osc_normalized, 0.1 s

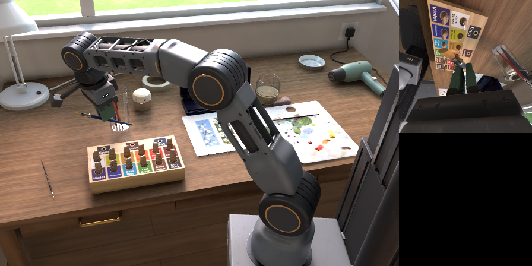R 510 -244 192, -15 -14 -98, 65 -76 0, 7. Base. Camera 256 614 794, 1 -79 -61, -100 -3 3

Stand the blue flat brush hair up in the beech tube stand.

[-0.071, 0.015, 0.036, 0.053, -0.099, -0.166, 0.99, 0.000, 0.000, 0.000]
